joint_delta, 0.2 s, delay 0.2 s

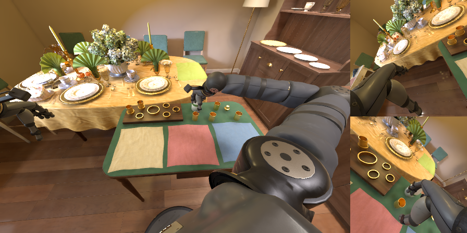R joints 82 96 -82 127 -122 71 -116, 432 -443 948, 0 0 -100, 89 -45 0, 62, tips 15 8 124, 23 85 125, 7 86 125, -10 40 66, -21 39 60. L joints -55 147 51 90 96 -43 41, 641 160 1023, 0 0 -100, -97 26 0, 96, tips 15 12 123, 21 -106 124, 4 -106 125, -13 -107 122, -28 -104 102. Torso joints 642. Base. Head -38 45. Camera 114 -50 1356, 56 -43 -71, -61 -79 0

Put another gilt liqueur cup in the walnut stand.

R531625458487520458446501t500500500i500500500m500500500r500500500l500500500 L501500500500500499500500 B500500500
